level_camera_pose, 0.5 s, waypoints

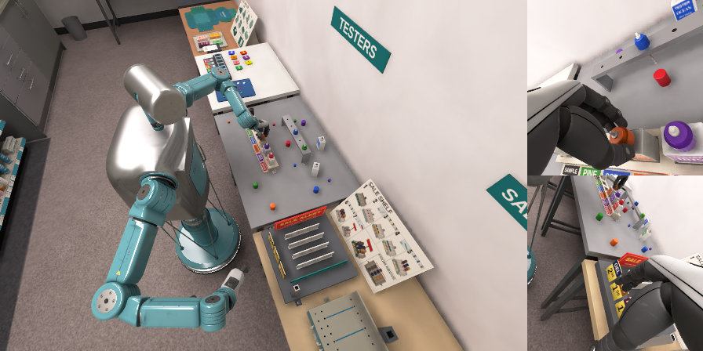R -116 927 166, 0 100 0, 42 0 91, 96, tips 15 -12 123, 21 106 124, 4 106 125. L -24 1016 961, 1 100 0, -61 1 -79, 22, tips 15 -27 125, 24 -64 126, 7 -65 126. Base. Camera 1114, -2 83 56, 100 2 0
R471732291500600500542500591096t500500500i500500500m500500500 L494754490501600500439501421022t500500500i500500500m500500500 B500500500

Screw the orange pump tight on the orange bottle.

R471732291500600500543500590096 L494754490501600500404501473005t501481494i498508497m499507497
